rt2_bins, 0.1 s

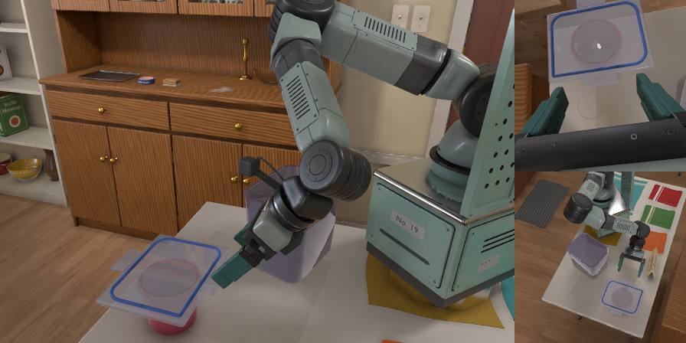R 55 442 163, 44 47 -76, 73 -68 0, 94. Camera -423 649 552, 81 -42 -42, -45 -89 1

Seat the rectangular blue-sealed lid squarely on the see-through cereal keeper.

0 128 128 128 128 128 128 0
